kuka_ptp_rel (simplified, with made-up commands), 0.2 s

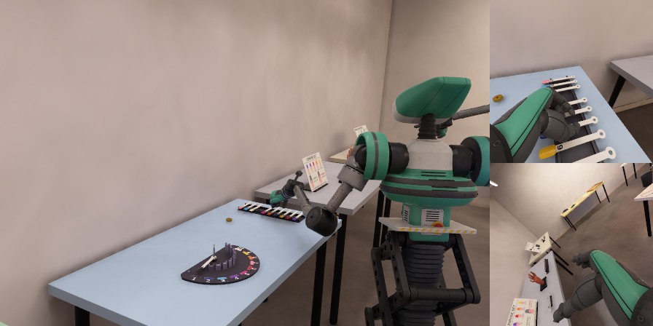R joints 10 137 33 141 -112 66 5, 478 -175 473, 85 40 -34, 38 -92 -12, 96, tips 15 -12 123, 21 106 124, 4 106 125, -13 107 122, -28 104 102. L joints 0 28 20 105 14 -55 68, 519 482 52, 53 -22 -82, -45 -89 -5, 7, tips 15 -31 125, 15 -62 126, 6 -44 74, -10 -41 66, -21 -39 59. Torso joints 222. Base. Camera -1498 676 677, 98 0 -20, 0 -100 4

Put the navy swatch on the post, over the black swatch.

L: PTP_REL {A1 0.01, A2 -0.22, A3 -0.06, A4 -0.35, A5 -0.08, A6 0.64, A7 -0.01}
L: GRIP(7.4)
